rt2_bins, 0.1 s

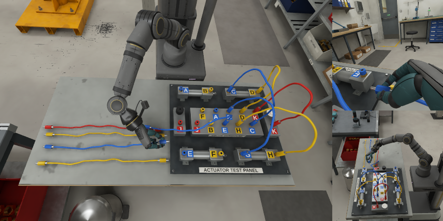R 597 -59 892, -4 79 -61, 100 5 -1, 2, tips 13 30 104, 14 50 105, 5 38 52. Base. Camera 755 -71 1482, -45 4 -89, -2 100 5

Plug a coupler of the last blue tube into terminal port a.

0 128 129 131 125 127 131 255 128 128 128 128 128 128 128 128 128 128 128 128
